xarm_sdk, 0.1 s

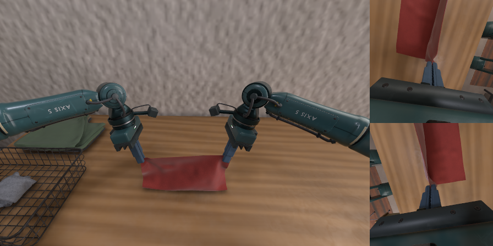R 469 -127 943, -10 25 -96, 99 -2 -11, 2. L 469 139 939, -13 -24 -96, -99 1 13, 2. Base. Head 0 34. Camera 118 0 1312, 83 0 -56, 0 -100 0
right.set_servo_cartesian([468.5, -127.2, 943.5, -173.5, -14.0, 87.0])
right.set_gripper_position(15)
left.set_servo_cartesian([469.0, 138.8, 939.1, 172.5, -13.6, -89.0])
left.set_gripper_position(13)
base.move(0.0, 0.0, 0.0)
head.move(0.1, 34.4)

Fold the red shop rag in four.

right.set_servo_cartesian([491.0, -133.4, 929.4, -171.8, -13.3, 86.5])
right.set_gripper_position(0)
left.set_servo_cartesian([493.1, 132.7, 924.4, 170.8, -13.1, -88.8])
left.set_gripper_position(17)
base.move(-0.2, 0.1, 0.0)
